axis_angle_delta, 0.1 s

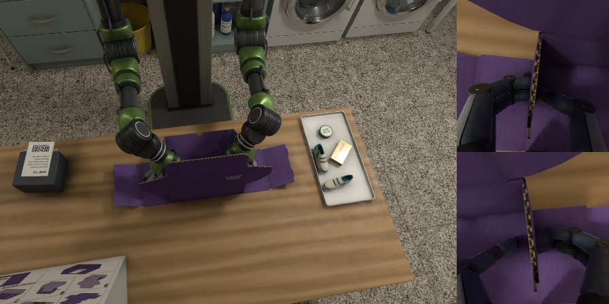R 628 -112 7, 42 0 -91, 0 -100 0, 52, tips 0 -33 129, 12 32 130, -12 41 128. L 631 116 12, 44 1 -90, 0 -100 -1, 0, tips 0 5 127, 12 -9 130, -12 -9 131. Base. Camera 973 -38 1010, -41 12 -91, 16 98 6

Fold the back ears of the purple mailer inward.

right position: -0.5 -0.1 1.9; rotation: 0.54 -0.79 0.28 1.8; gripper: 5.3; thumb: 0.0 0.0 -0.1; index: 0.0 0.0 0.0; middle: 0.0 0.0 0.4
left position: 0.0 0.0 -0.7; rotation: -0.15 0.98 -0.09 0.9; thumb: 0.0 -1.1 -0.5; index: 0.0 1.6 -0.8; middle: 0.0 1.7 -1.5
base: 0.0 0.0 0.0
